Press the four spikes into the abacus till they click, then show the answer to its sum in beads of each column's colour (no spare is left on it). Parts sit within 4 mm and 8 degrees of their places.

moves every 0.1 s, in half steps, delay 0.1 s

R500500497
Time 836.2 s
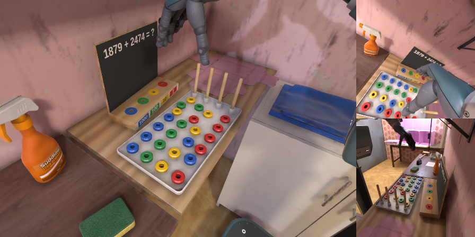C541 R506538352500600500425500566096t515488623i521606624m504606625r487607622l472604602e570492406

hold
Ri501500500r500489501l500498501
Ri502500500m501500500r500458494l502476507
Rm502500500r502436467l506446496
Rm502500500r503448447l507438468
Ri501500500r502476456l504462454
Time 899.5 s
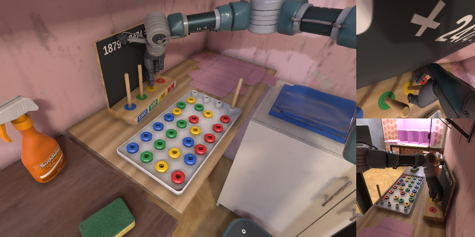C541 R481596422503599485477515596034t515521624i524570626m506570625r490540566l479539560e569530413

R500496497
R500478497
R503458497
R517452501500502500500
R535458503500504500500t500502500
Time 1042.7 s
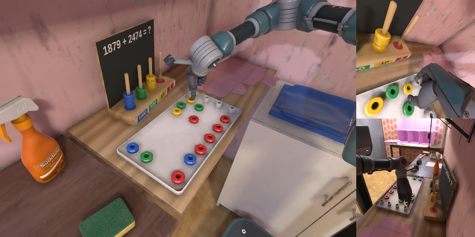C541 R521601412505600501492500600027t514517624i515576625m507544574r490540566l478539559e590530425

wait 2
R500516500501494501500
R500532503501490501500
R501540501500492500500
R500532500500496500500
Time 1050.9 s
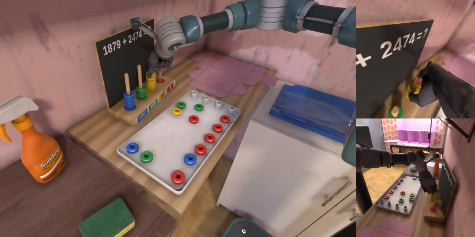C541 R482587421463593505515500599018t514523624i515569626m507544566r490542559l479541554e575529417

Rt500498500i500503500
Rt500497500i500503500
Rt501496500i500505500m500500503r500500502l500500502
Rm500500505r500498503l500500503
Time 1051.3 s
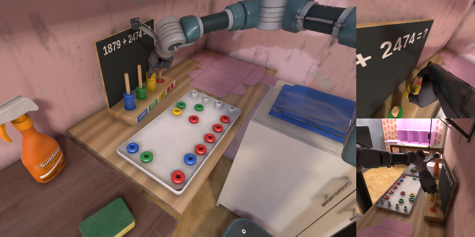C541 R482587421463593505515500599022t514521624i515573626m507544566r490542559l479541554e575529417

Rm500500506r500498504l500500503
Rr500498503
Rt500499500m499500503r500500502l500500502
Rr500500502
R510492496r500500502
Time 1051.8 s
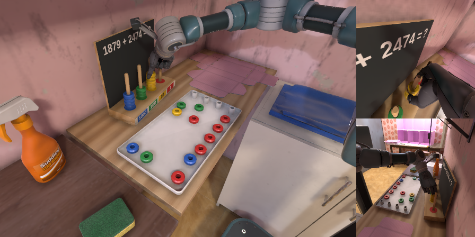C541 R482587421463593505515500599026t515518624i515576626m507544573r490540563l478540557e575529417

R527480494r500500502l500499501
R542474486
R549482477500498500500
R553502460500496500500l501500501
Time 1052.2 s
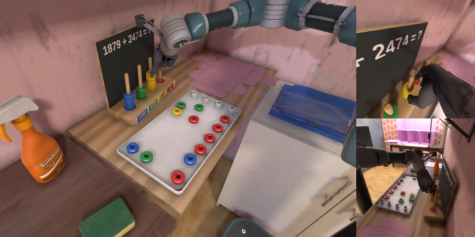C541 R486584420463593505515500599027t515518624i515576626m506543574r490540566l478540559e578527420

R562520443500494500500l501500501
R568532429501492499500
R571538424501492499500
R571540421500494500500
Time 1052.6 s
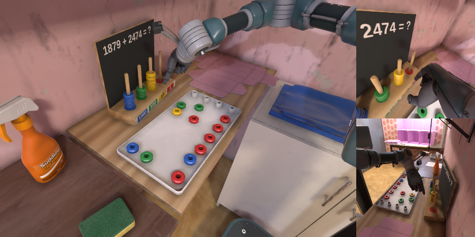C541 R499587410462593504511500599027t515518624i515576626m506543574r490540566l479540560e585528423

R571540421500494500500
R567538422500492500500
R566538424500492497500e492504497
R557532434499494499500e482490492
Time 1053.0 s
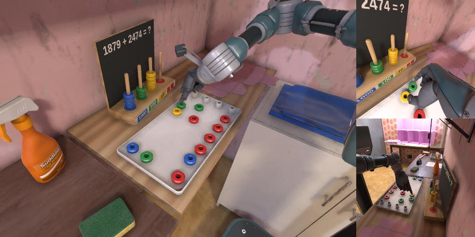C541 R513595395462592502506500600027t515518624i515576626m506543574r490540566l479539560e588533424

R542522451500496500500e478482491
R527516470e486490494
Re494494497
hold
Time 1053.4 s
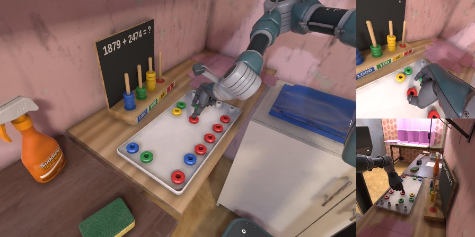C541 R522601385462592501502500600027t515518624i515576626m506543574r490540566l479539560e584531422

hold
hold
R500498497
hold
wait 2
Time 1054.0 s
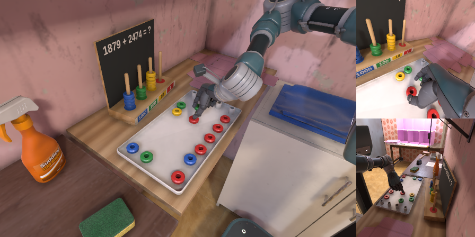C541 R523601384462593501503500600027t515518624i515576626m506543574r490540566l479539560e584531422

R502516496501498499500
R503534494
R503542494
R502536496
R500520497
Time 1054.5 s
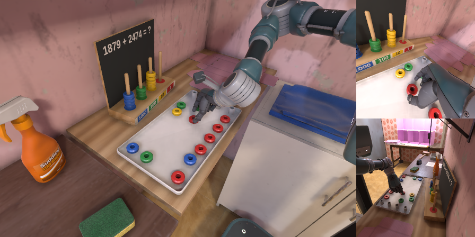C541 R523606384463593501502500600027t515518624i515576626m506543574r490540566l479539560e583534421

hold
hold
Rt500503500i500496499
Rt500508500i500490499
Rt500502500i500496500
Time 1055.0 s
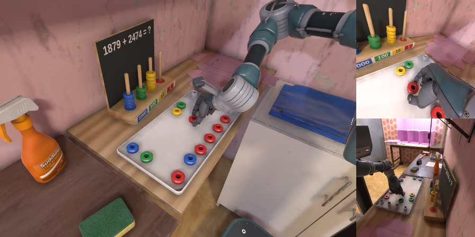C541 R523609384463593501502500600025t515519624i515574625m506543574r490540566l479539560e583536421

Rt501505499i501495499m500500499r500500499l500500499
Rt501508498i501492498m500500497r500500497l500500497
Rt501512498i501489498
R500496497m501500497r500500497
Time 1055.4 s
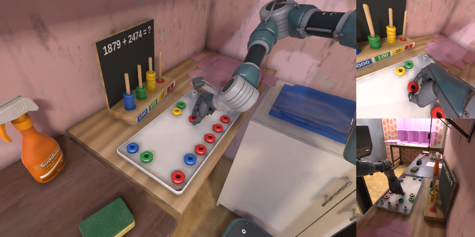C541 R523609384463593501502500600017t515524624i516569625m506544572r490540564l479540558e583536421

R500480497m501500497r500500497l501501498
R499460501t500510498i501489497m500500497l501501498
R491446519500502500500m500500497r500500497l501501498
R481442542500504500500m500500497r500500497l500500498
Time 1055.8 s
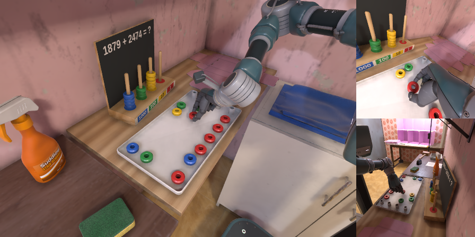C541 R523604384463593501502500600017t515524624i515568625m506544568r490540561l479540555e583533421

R472440564500504500500
R463438578500506500500i501490498m500500497r500501497l500500498
R458438587500506500500
R457440589500506500500
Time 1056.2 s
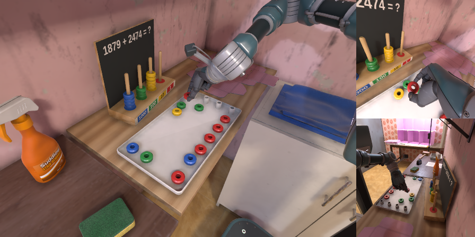C541 R516591398463593502505500600017t515524624i515568625m507544565r490540558l479541553e589524425

R458442590500506500500m500501498r499501499l500501499
R457442589500506500500
R457444589501506501500
R455446587501506501500m500501500r500502499l500500499
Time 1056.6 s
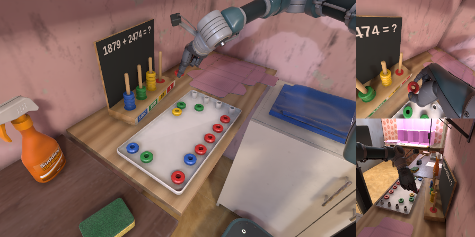C541 R507580417463593503509501600017t515524624i515569625m507545563r490541557l478542552e595517427

R454448586501506501500
R454452580500506500500
R462464562
R473474541501502501500
